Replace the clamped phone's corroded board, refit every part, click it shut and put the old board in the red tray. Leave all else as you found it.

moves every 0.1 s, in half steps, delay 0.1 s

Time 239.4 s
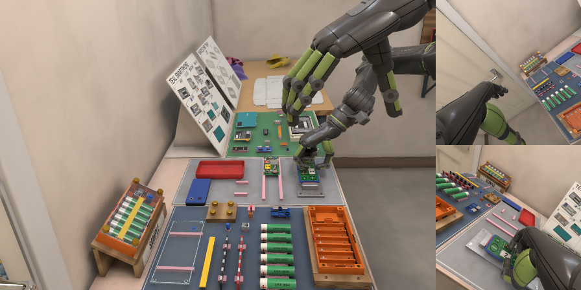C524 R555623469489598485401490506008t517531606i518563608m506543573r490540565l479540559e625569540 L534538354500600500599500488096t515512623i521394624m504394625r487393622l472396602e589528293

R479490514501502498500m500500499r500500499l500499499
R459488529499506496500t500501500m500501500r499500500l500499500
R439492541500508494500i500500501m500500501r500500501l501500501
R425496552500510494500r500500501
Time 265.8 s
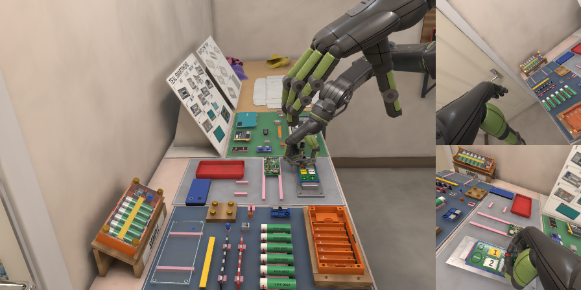C524 R550625476504593464403512522000t517535606i519556608m506544568r490541561l479540555e627566541 L534538354500600500599499488096t515512623i521394624m504394625r487393622l472396602e589528293

R497498501
R500498500501500503500
R502498501503500505500
R504498501505500504500
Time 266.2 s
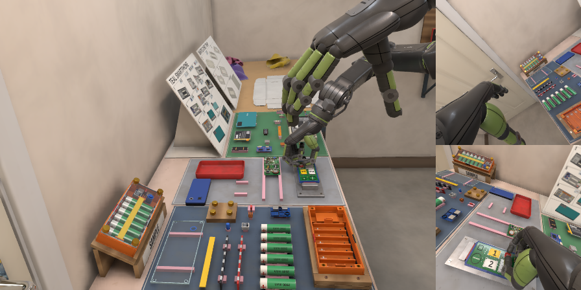C524 R550625476502594465403510522000t517535606i519556608m506544568r490541561l479540555e628566541 L534538354500600500599499488096t515512623i521394624m504394625r487393622l472396602e589528293

R504498501505500504500
hold
hold
hold
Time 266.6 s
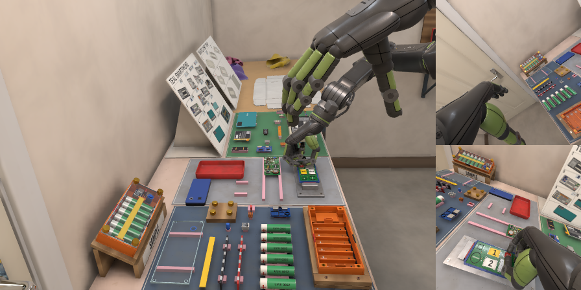C524 R550625477501594467403508523000t517535606i519556608m506544568r490541561l479540555e628567541 L534538354500600500599500488096t515512623i521394624m504394625r487393622l472396602e589528293

hold
hold
hold
hold
hold
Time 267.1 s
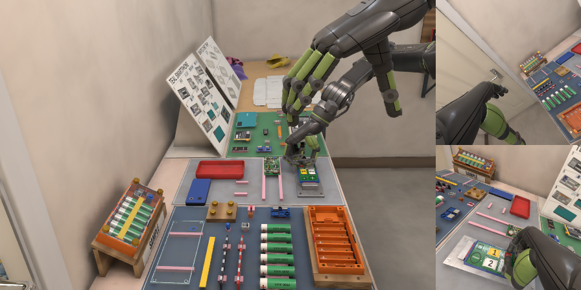C524 R550625477501594467403508523000t517535606i519556608m506544568r490541561l479540555e628567541 L534538354500600500599499488096t515512623i521394624m504394625r487393622l472396602e589528293

hold
Rt500499500i500499500
Rt500498500i500502500
Rt500495502i499505500
